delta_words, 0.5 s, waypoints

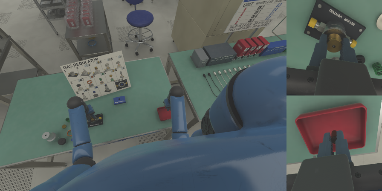R 183 811 349, 0 100 0, 98 0 22, 11. L -356 811 282, 0 100 0, -85 0 -53, 27. Base. Camera 882, 0 87 49, 100 0 0

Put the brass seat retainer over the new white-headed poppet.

R right 0 close 11 L left 1 down 1 tipaway 0 open 11 B500500500
